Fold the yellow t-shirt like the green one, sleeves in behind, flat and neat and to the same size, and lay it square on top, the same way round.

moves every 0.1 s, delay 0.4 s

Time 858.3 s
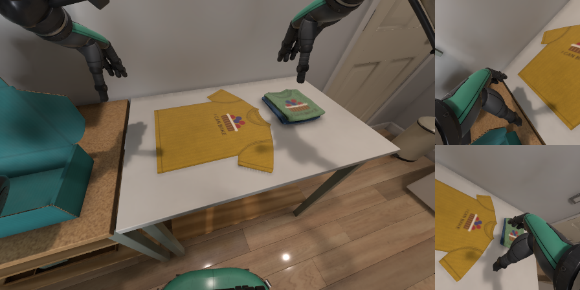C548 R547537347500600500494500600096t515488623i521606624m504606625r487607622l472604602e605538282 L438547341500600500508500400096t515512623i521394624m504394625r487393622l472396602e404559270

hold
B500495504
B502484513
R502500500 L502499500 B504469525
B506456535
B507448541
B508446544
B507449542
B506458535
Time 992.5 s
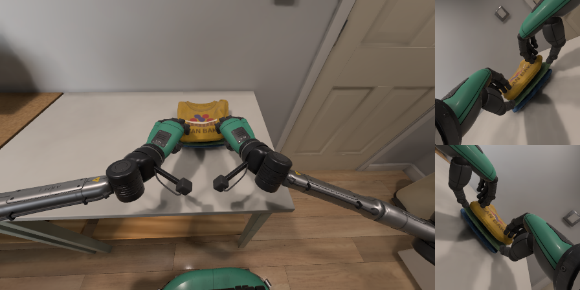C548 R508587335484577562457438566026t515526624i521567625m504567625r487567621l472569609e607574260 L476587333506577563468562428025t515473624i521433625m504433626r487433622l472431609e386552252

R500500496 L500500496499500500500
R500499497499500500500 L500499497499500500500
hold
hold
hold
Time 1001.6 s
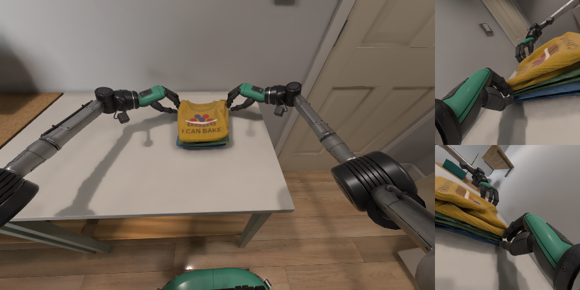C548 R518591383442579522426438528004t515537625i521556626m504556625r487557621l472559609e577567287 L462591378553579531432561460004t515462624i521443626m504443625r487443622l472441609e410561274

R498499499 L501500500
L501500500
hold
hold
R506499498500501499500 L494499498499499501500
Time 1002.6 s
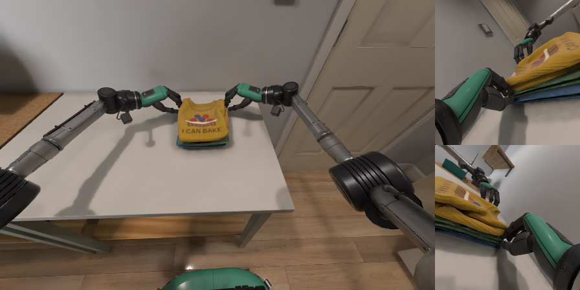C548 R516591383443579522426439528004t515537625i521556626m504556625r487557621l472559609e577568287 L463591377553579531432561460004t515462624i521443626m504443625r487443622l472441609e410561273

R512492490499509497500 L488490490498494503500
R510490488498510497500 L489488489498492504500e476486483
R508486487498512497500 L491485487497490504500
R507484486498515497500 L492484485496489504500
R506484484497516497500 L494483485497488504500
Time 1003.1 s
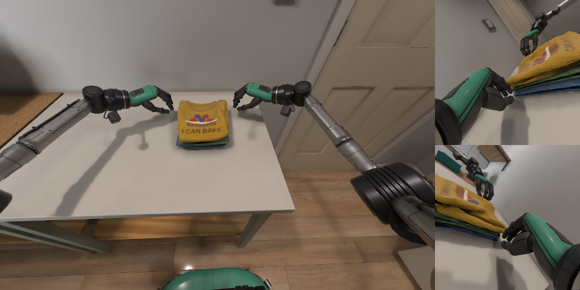C548 R526588380449582526427442537004t515537625i521556626m504556625r487557621l472559609e591570279 L454589374547582533433557453004t515462624i521443626m504443625r487443622l472441609e399558266

R505483484497516497500 L495482484497488503500
R502483484498516498500 L497483484496489503500
R499484485498516498500 L497484485496489503500
R497486485497515498500 L499485486496489502500
R495486486497515499500 L499486486497489502500
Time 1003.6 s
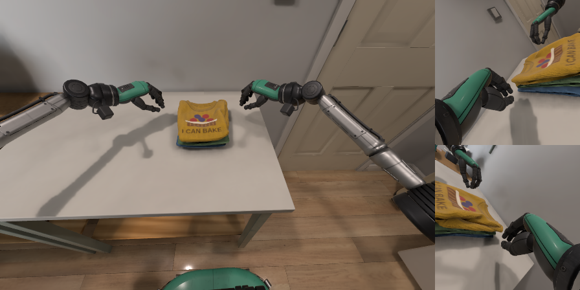C548 R530582373460585534435448555004t515537625i521556626m504556625r487557621l472559609e603567272 L449582368535587536439550439004t515462624i521443626m504443625r487443622l472441609e389549258

R493487487498515499500 L500487486497490502500
R492488488498514499500 L500488487497491501500
R491489488498512499500 L500489489497492501500
R489490489499511499500 L500490490497492501500e497492495
R489490490499511499500 L500491490498493501500
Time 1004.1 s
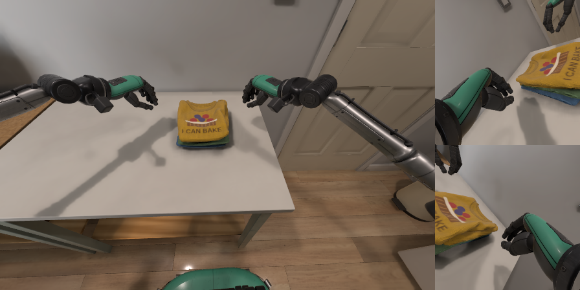C548 R529573364475588540453453575004t515537625i521556626m504556625r487557621l472559609e609564268 L447573359522590537452543423004t515462624i521443626m504443625r487443622l472441609e382537250

R490492491499509499500 L500492491498494501500
R491493492499507499500 L500493493498495501500
R492495494499506499500 L500494495499496501500
L500497497
R498499499500501500500 L500499498500499500500
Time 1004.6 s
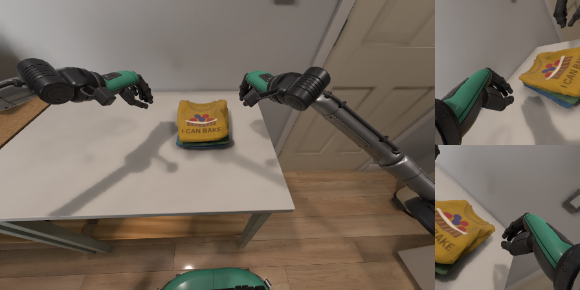C548 R524567358485589542470455584004t515537625i521556626m504556625r487557621l472559609e603567272 L447567353515592535463539415004t515462624i521443626m504443625r487443622l472441609e380534247

hold
R500500499
L500500500
hold
Rt504501500i500505501m500501500
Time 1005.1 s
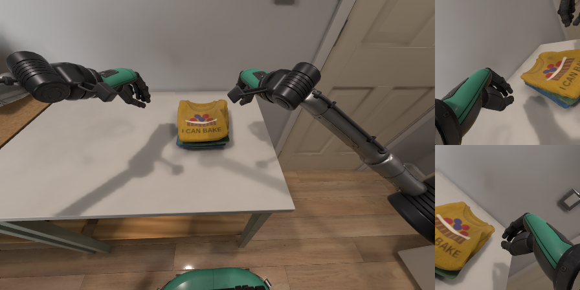C548 R522566357488590543476456586004t515537625i521556626m504556625r487557621l472559609e600568274 L447565351513593535467537413004t515462624i521443626m504443625r487443622l472441609e380534246

Rt527512496i502528502m499516505r500506502l500501500
Rt544528484i504559493m499547505r498531505l497508501
Rt544543468i505570479m500577490r496563495l489534496
Rt520550458i504554474m501572477r496574478l486551485
Rt497542463i502528480m501545477r497554473l489548478
Rt491525477r499526481l496527483
Rt493509492i500505494m500510490r500509491l502510492
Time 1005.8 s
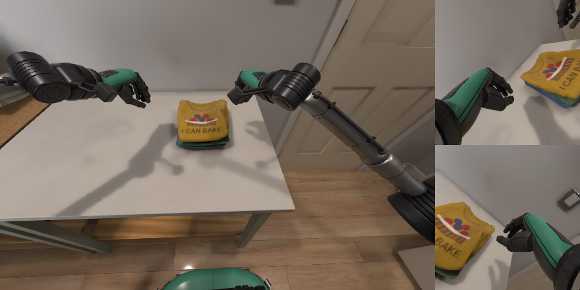C548 R522566356488590543476456586024t551554617i524599625m503588632r486576626l470564610e600568274 L447566351513593535467537413004t515462624i521443626m504443625r487443622l472441609e380534246

Rt495502500i500504495r500504496l502507494
R497502500500501500500t497501501
R492507499501502500500r500501499
R487513499502503500500
R483518499503503501500
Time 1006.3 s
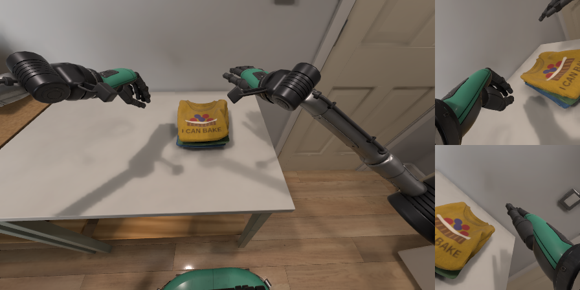C548 R522566356488590543476456586028t558603574i527641600m504651605r482643599l459618590e600568274 L447566351513593535467537413004t515462624i521443626m504443625r487443622l472441609e380534246

R481523499504504501500e486513499
R479525499504505501500
R479527499504505501500
R480529499504505500500
R481528499504505500500
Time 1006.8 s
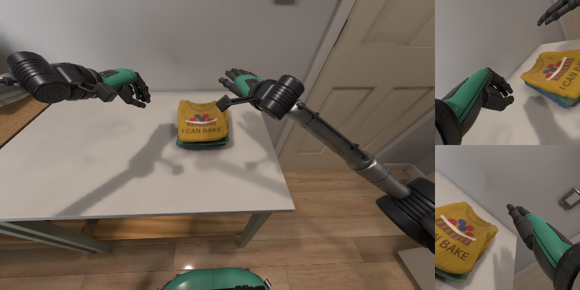C548 R516572356489588546480453586030t556604574i527643597m504654602r482645598l460623585e595573274 L447566351513593535467537413004t515462624i521443626m504443625r487443622l472441609e380534246

R484526500504504500500
R487523501503503500500
R491519501502503500500
R494513500
R497506500501501501500
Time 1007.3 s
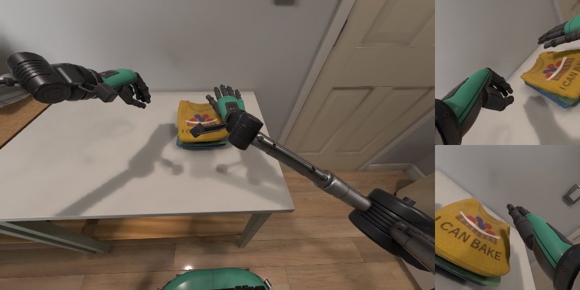C548 R506587356493585553489447584030t556604574i527643597m504654602r482645598l460623585e585582272 L447566351513593535467537413004t515462624i521443626m504443625r487443622l472441609e380534246

hold
hold
hold
hold
hold
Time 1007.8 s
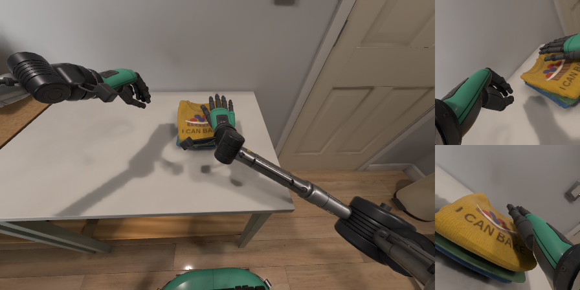C548 R502594357495583555492444583030t556604574i527643597m504654602r482645598l460623585e581585270 L447566351513593535467537413004t515462624i521443626m504443625r487443622l472441609e380534246

R501501500e502498502
R501504500e502498501
R500506500
R500506500
R500506499
R500505499
R501505500
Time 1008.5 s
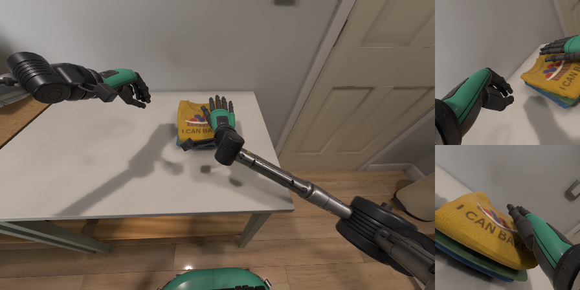C548 R502596357495583556492444583030t556604574i527643597m504654602r482645598l460623585e582585270 L447566351513593535467537413004t515462624i521443626m504443625r487443622l472441609e380534246

R500505500
R500506500
R500505500
R500505500
R500506500
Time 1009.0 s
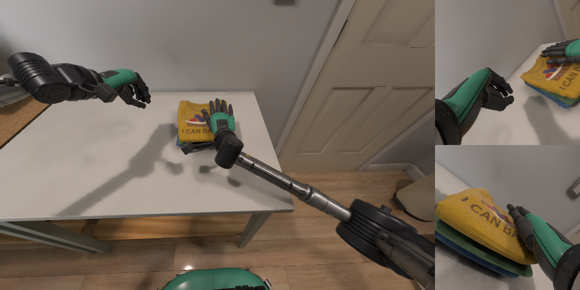C548 R502599357495583555492444583030t556604574i527643597m504654602r482645598l460623585e582586269 L447566351513593535467537413004t515462624i521443626m504443625r487443622l472441609e380534246

R500506499
R500506499500500499500
R500506500
R500506500
R500506500
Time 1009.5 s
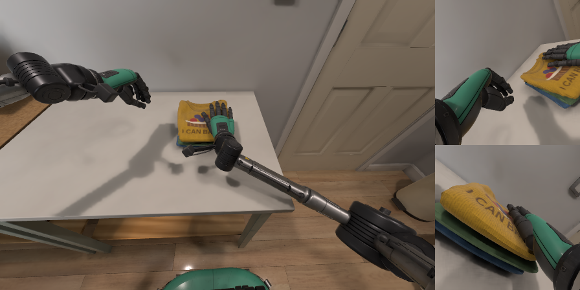C548 R502602357495583555492444583030t556604574i527643597m504654602r482645598l460623585e581586269 L447566351513593535467537413004t515462624i521443626m504443625r487443622l472441609e380534246

R500506500
R500508500
R500510500t501499500
R500512500
R500500501500500500500t501499500
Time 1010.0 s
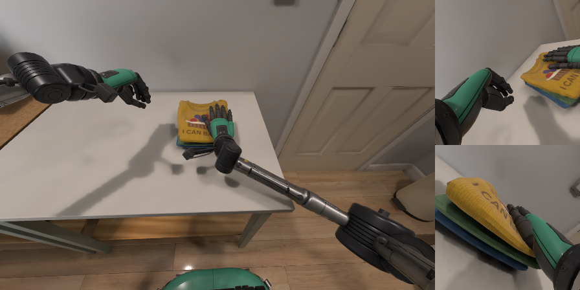C548 R502604357495583555492444583029t556604574i527643597m504654602r482645598l460623585e581587268 L447566351513593535467537413004t515462624i521443626m504443625r487443622l472441609e380534247

R500500500
hold
hold
hold
hold
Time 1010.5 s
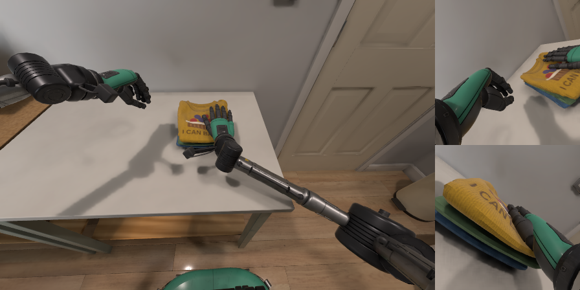C548 R502604357494584554492446584030t555604574i527643597m504654602r482645597l460623585e581587268 L447566351513593535467537413004t515462624i521443626m504443625r487443622l472441609e380534247

hold
R500503500501501499500
R500504500
R500505499500500499500t501500501
R500506499499500498500
R500507499498500498500
hold
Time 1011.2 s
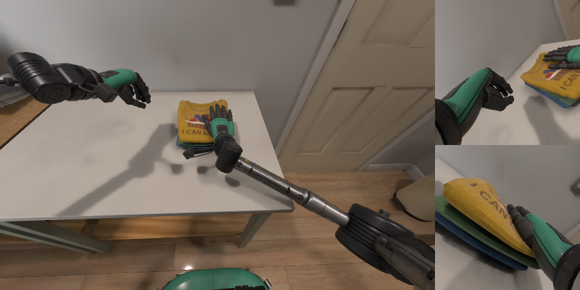C548 R502604357495583555493445583030t555604574i527643597m504654602r482645597l460623585e581587268 L447566351513593535467537413004t515462624i521443626m504443625r487443622l472441609e380534246

R501507500499501499500
R501507500499501499500
R501507500499500499500
R501507500t499500500
hold
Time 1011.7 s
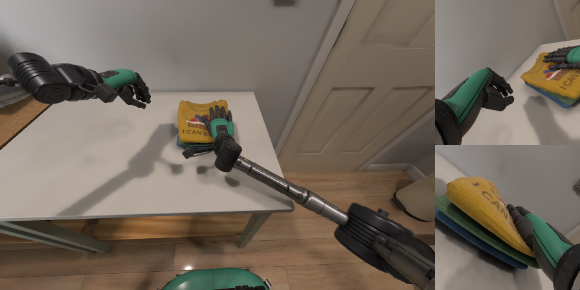C548 R502605357495585552492448585030t556604575i527643597m504654601r482645597l460623585e581587269 L447566351513593535467537413004t515462624i521443626m504443625r487443622l472441609e380534247

hold
Rm501499501
R501508500
hold
R501507500t502499500r500499500
hold
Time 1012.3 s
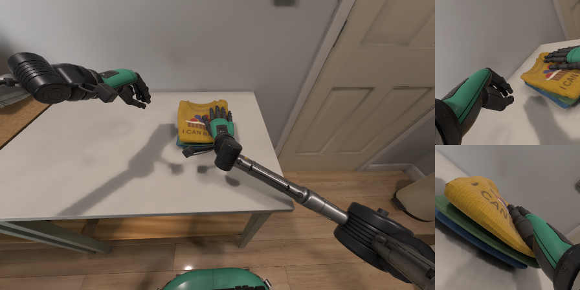C548 R502605356495586550492449586029t554604574i527643597m505653602r482645597l460623585e581587269 L447566351513593535467537413004t515462624i521443626m504443625r487443622l472441609e380534247

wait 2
R500508500
Rt500499501
Rt500500501m499500500
Rt499500501
Rt499500500m499501500
Rt498500500
Rt499500500
Rt499500500m501500500
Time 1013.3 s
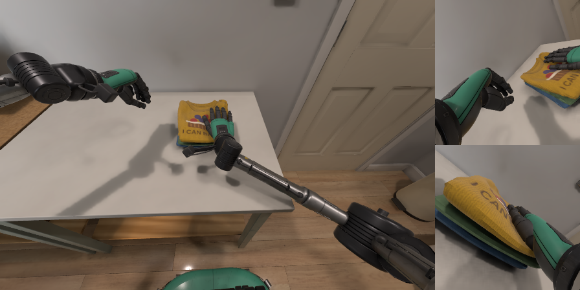C548 R502605356495586550492449586029t555604574i527643597m504653602r482644597l460623585e581587269 L447566351513593535467538413004t515462624i521443626m504443625r487443622l472441609e380534247

Rt498500501m501499501
hold
Rt499500501m500499500
R500500501500500500500
R500500500500500499500
R501500500501501498500t501500500
R501495499501501498500
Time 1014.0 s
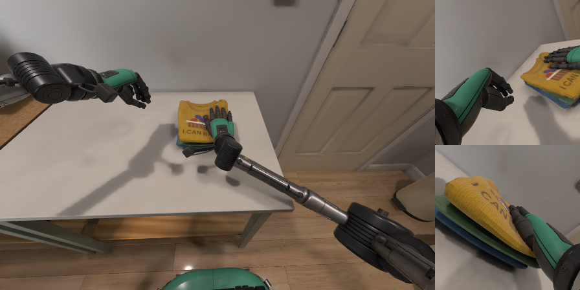C548 R502605356495586550492449586028t550605574i527643597m504654602r482644597l460623585e581587269 L447566351513593535467538413004t515462624i521443626m504443625r487443622l472441609e380534247

R500489500
R500484501
R500482503t502500500
R500482509499500500500t504499500
R501483516
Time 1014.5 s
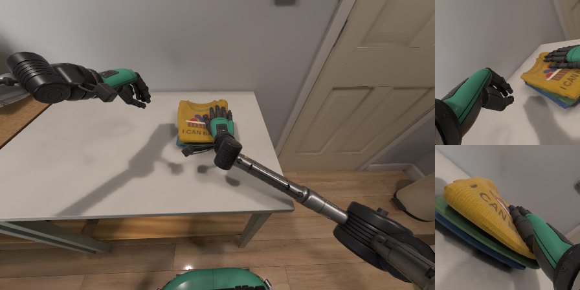C548 R502603356497587550492450586028t551605575i527643597m504653602r482644597l460623585e580587269 L447566351513593535467537413004t515462624i521443626m504443625r487443622l472441609e380534246

R501488519499500499500
R500493519499500499500t501500500e495491512
R500496518499500500500t501500500
R501498516t499500500
R500499514499500500500t498501500
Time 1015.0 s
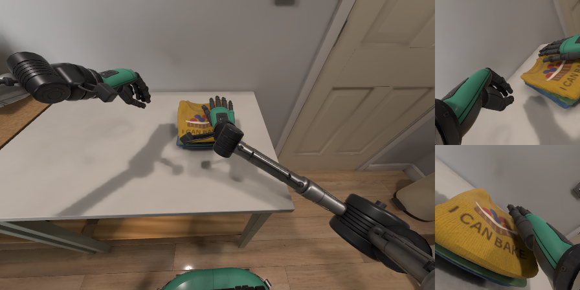C548 R503594361497587549492451587029t555604575i527643597m504653602r482644597l460623585e578584274 L447566351513593535467537413004t515462624i521443626m504443625r487443622l472441609e380534246

R500499512t500500499
R500499508t501500500
hold
hold
hold
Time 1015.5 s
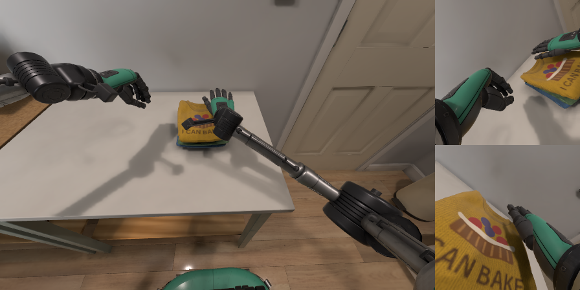C548 R502593370498588547491453588029t555604575i527643597m504653602r482644597l460623585e575580278 L447566351513593535467537413004t515462624i521443626m504443625r487443622l472441609e380534246

R500501500500500501500
R499504500499499502500
R499506500499499503500
R499506500499500503500
R499505500499500502500
R499505500499500502500
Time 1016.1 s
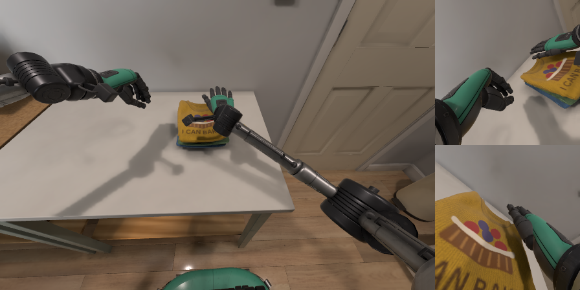C548 R503593371497588547492453588029t556604574i527643597m504653602r482644597l460623585e575580278 L447566351513593535467537413004t515462624i521443626m504443625r487443622l472441609e380534246

R500505500
R500505500
R500506499
R500506499
R500506500
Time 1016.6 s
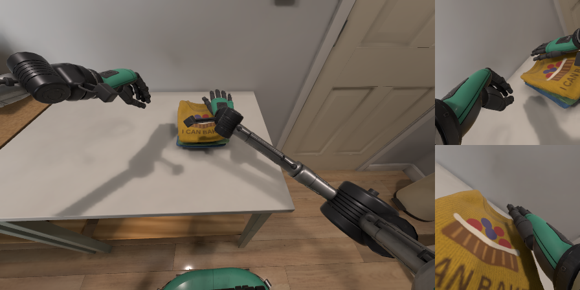C548 R502597371493589545493454589029t556604574i527643597m504653602r482644597l460623585e575581277 L447566351513593535467537413004t515462624i521443626m504443625r487443622l472441609e380534246

R500506500
R500505500
R500505500
R499505499
R499506499
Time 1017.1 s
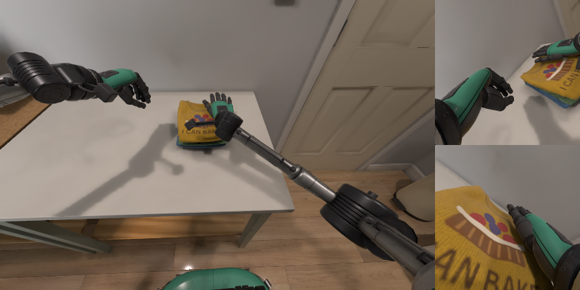C548 R502600371493589545493454589029t556604574i527643597m504653602r482644597l460623585e574582276 L447566351513593535467537413004t515462624i521443626m504443625r487443622l472441609e380534246

R500506500
R500506500
R500505500
R500505500
R500506499
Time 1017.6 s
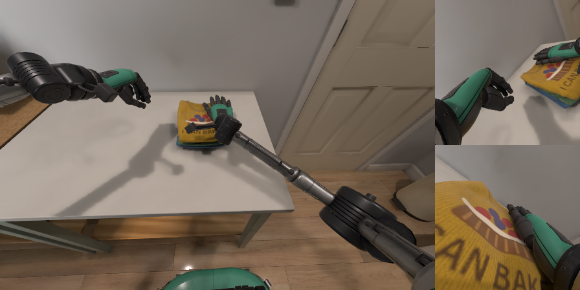C548 R502603371492589545493454589029t556604574i527643597m504653602r482644597l460623585e574583275 L447566351513593535467537413004t515462624i521443626m504443625r487443622l472441609e380534246

R500507499
R500507500e502499500
R500509500
R500510500500500500500t501499500
R500500500
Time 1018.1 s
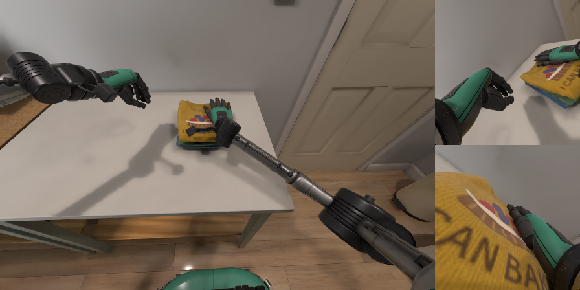C548 R502605371492589545493454589029t556604574i527643597m504653602r482644597l460623585e574584275 L447566351513593535467537413004t515462624i521443626m504443625r487443622l472441609e380534246

Rt501499500
hold
hold
hold
hold
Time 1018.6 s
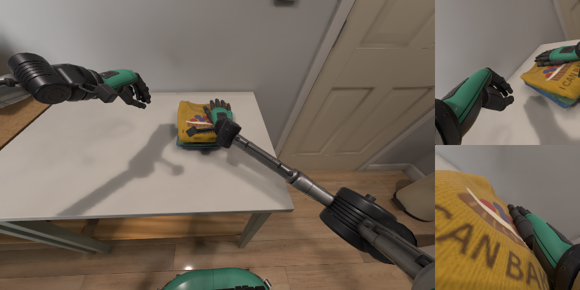C548 R501605371491589544493455589029t555604574i527643597m504653602r482644597l460623585e574583275 L447566351513593535467537413004t515462624i521443626m504443625r487443622l472441609e380534247

hold
R500503500
R500504500
R500505500
R500506500t502500501
R500507500
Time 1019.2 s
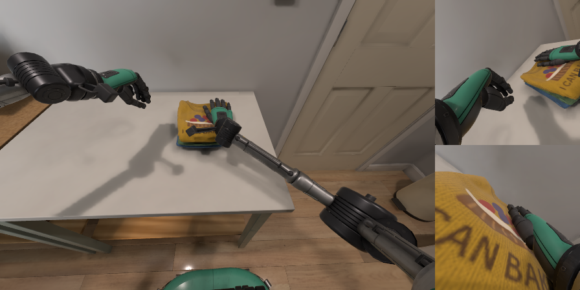C548 R501605371492589545493455589029t555604574i527643597m504653602r482644597l460623585e574583275 L447566351513593535467537413004t515462624i521443626m504443625r487443622l472441609e380534246

hold
R501507500
R501508500
Rt500500501l501500499
Rl501500499
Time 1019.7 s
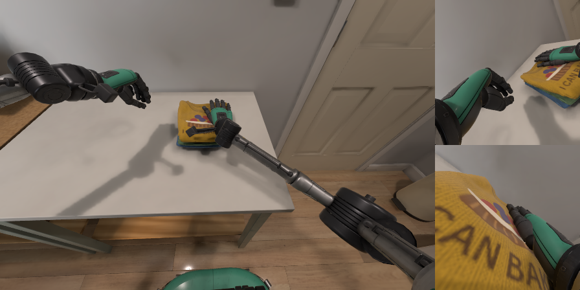C548 R501606371491589545493455589030t556604574i527643597m504653602r482644597l460623585e574584275 L447566351513593535467538413004t515462624i521443626m504443625r487443622l472441609e380534247

Rr500501501l501500499
Rt500499500l500499499
R501509501t499500500l500499498
hold
R500508500l500502494
Rl500503496
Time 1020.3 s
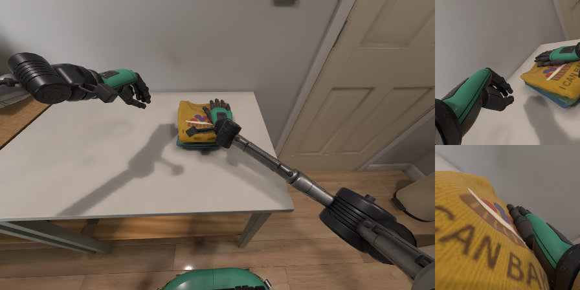C548 R501606371491589545493455589029t556604574i527643597m504653602r482646597l461621587e574584275 L447566351513593535467537413004t515462624i521443626m504443625r487443622l472441609e380534247

Rt501499501l500503499
Rt502499501r500499501l500500502
Rl500499502
Rl500499502 Lt502499500i501496500
Lt524492498i502478502m500488504r500495501l500499500
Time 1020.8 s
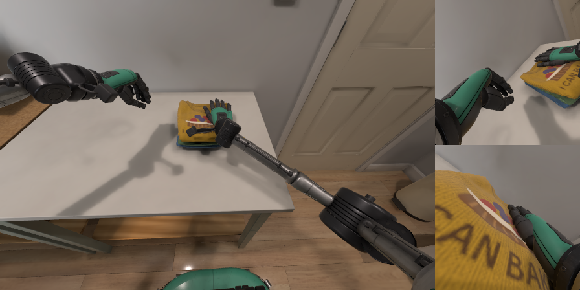C548 R501606371491589545493455589029t554604574i527643597m504653602r482646597l460624582e574584275 L447566351513593535467537413004t515462624i521443626m504443625r487443622l472441609e380534247

Lt543474486i504443494m499460506r499480504l497491501
Rl500499501 Lt545458470i504431481m500426493r497448499l490471499
Lt524449459i504441471m501422476r496425480l488453488
Lt499457462i502466476m501446472r497439475l490452479
Lt489474477i501486487m501476481r498466478l496470483
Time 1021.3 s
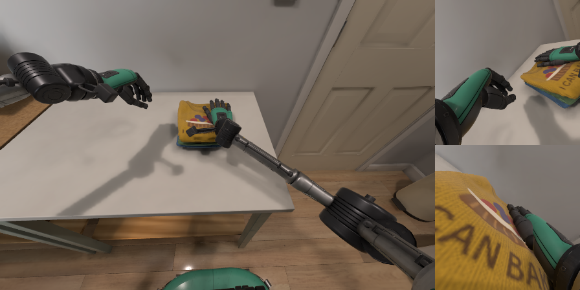C548 R501606371491589545493455589029t556604574i527643597m504653602r482645598l460624585e574584275 L447566351513593535467538413016t539455622i523418628m503428630r487436624l472439609e380534247

Lt490489491i500495495m500492491r499488489l500487490
Rr500499500 Lt495496498r500494494l501493493
Lt498498499r500497497l501494494
R501505500 Lt499499500
R501499501r499500499
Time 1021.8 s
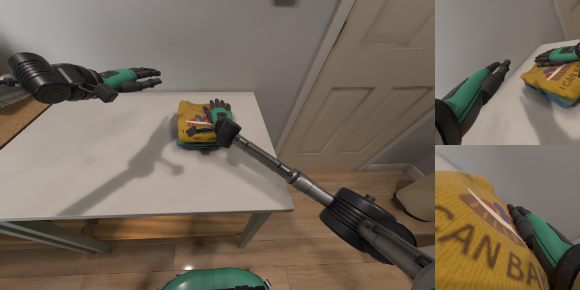C548 R501606371491589545493455589029t556604574i527643597m504653602r482645598l460623585e574584275 L447566351513593535467538413030t558398575i527358598m504348604r482358600l459383591e380534247

R502493501501501498500 L501501501501499500500t501501500
R502487501t499500500r500501500 L501501501501499499500
R503482501501500498500r501500502 L502501500501499499500t499500500
R504479500r501500501 L503501500501498499500t499500500
R508477498500499499500 L506503500502497500500
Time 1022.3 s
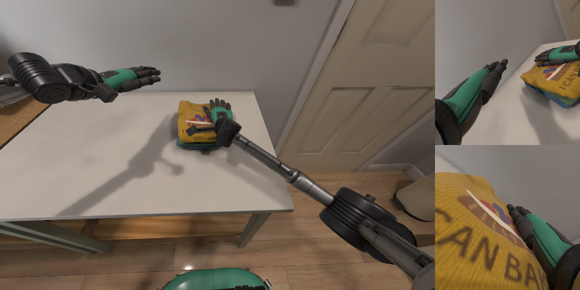C548 R502604371492589544493455589030t556603575i527643597m504653602r482644597l460623585e574583275 L447566351513593536468538413029t556396574i527357597m504347602r482355597l460377585e380534246

R512476497500498499500 L509505500502497500500
R516476496500497499500r500501499e518490502 L512506501502496499500
R518476495500496498500e522489501 L515507501503496499500
R520476494500496498500e523489499 L518508501503496500500
R521477493500495499500 L519510501502495500500
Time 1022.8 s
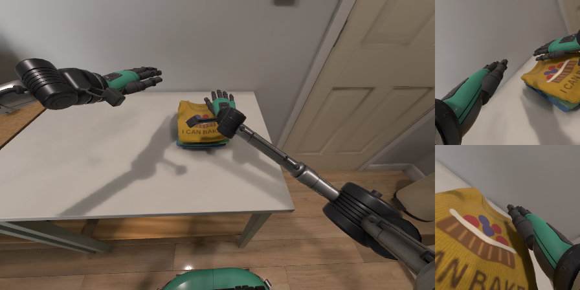C548 R505593371494589545491454589030t555604575i527643597m504653602r483644598l460623585e578581277 L450567352512591539472541413030t555396574i527357597m504347602r482355597l460377585e381535247

R520479493500495500500 L519510502502495499500
R518482492500495500500 L520512502503495499500
R516484491500495500500 L520513502503495500500
R516485491499495500500 L521514502502495500500
R515486491499495500500 L522515502502495500500
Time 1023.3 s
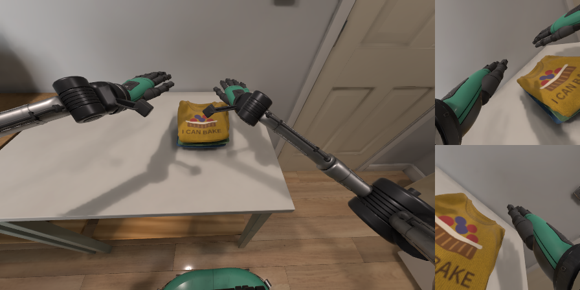C548 R515581367492589545483454587030t555604575i527643597m504653602r483645597l460623585e590575276 L459572353510590543480545413030t555396574i527357597m504347602r482355597l460377585e384540254

R514487491499496500500 L522516502502495500500e516512517
R512490490499496500500 L521516502502495500500e516511516
R512491490499495500500 L520515502502496500500
R510493491499495500500 L519516501502496500500
R509494492499496500500 L517514502501496500500
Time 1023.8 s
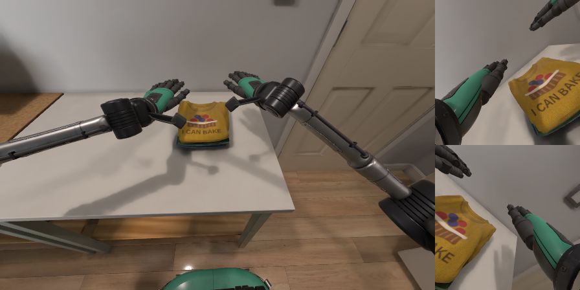C548 R523573362489589544475455586030t555604575i527643597m504653602r483645597l460623585e600570272 L470580354506588548488548413030t555396574i527357597m504347602r482355597l460377585e392547263

R507496492499497500500 L515512502501497500500
R506497494500498500500 L513510502501498500500
R504497496500498500500 L508506501501498500500
R502499498 L503502500
hold
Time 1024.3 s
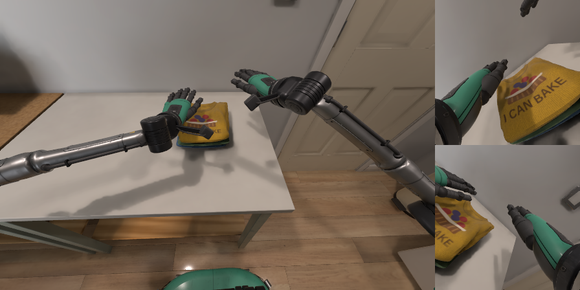C548 R528570358485590542468456584030t555604575i527643597m504653602r483645597l460623585e607567268 L479588356503586550495551414030t555396574i527357597m504347602r482355597l460377585e401554270

hold
hold
L501502499
L501504499
L501505498
L500505498499500500500
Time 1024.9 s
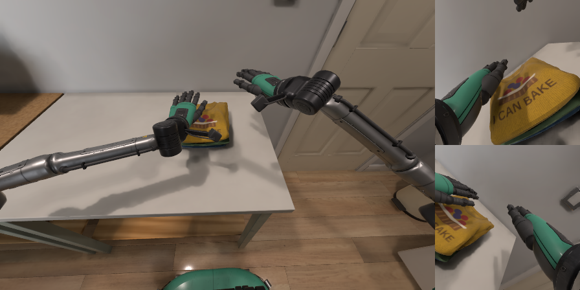C548 R530569357485590541467456583030t555604575i527643597m504653602r483645597l460623585e609566267 L482589356502586551496551414030t555396574i527357597m504347602r482355597l460377585e403555271

L500505498
L501505499
L501505498
L501506498500501500500
L500506499e499499500
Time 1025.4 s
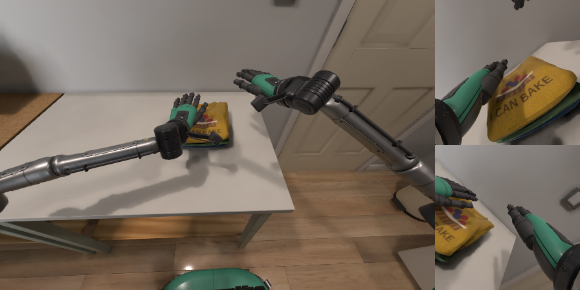C548 R530569357485590541467456583030t555604575i527643597m504653602r483645597l460623585e609566267 L482592355502586551496551414030t555396574i527357597m504347602r482355597l460377585e403557271

L500505499499500500500
L500505499
L500505499
L500505500
L500506500
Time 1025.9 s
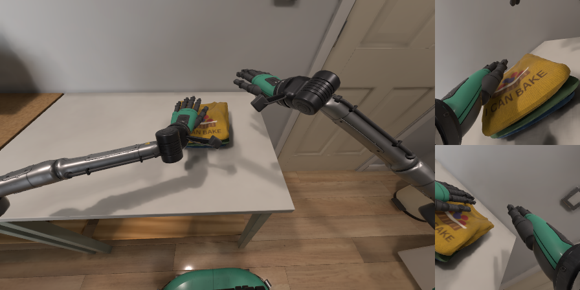C548 R530569357485590541467456583030t555604575i527643597m504653602r483645597l460623585e609566267 L482595355502586550496550414030t555396574i527357597m504347602r482355597l460377585e403557271

L500506499
L500505499
L500505500
L500506500
L500506500
